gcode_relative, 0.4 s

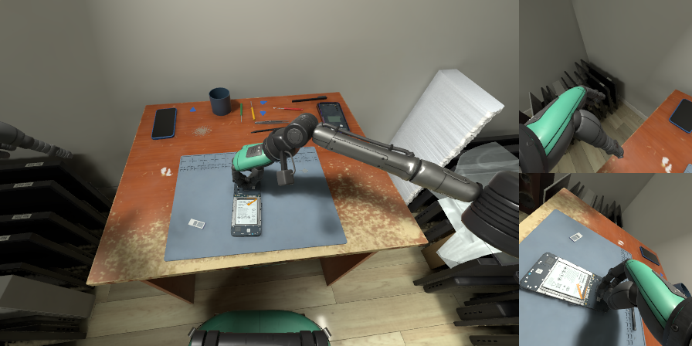R 469 32 785, 0 3 -100, 16 99 3, 0, tips 16 46 122, 22 54 122, 5 45 115, -9 33 67, -20 34 62. L 422 408 973, 47 -8 -88, -24 -97 -4, 96, tips 15 12 123, 21 -106 124, 4 -106 125, -13 -107 122, -28 -104 102. Base. Head 0 44. Camera 148 0 1258, 60 0 -80, 0 -100 0

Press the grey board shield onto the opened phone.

T1 G91 G1 X0.1 Y0.0 Z-3.2
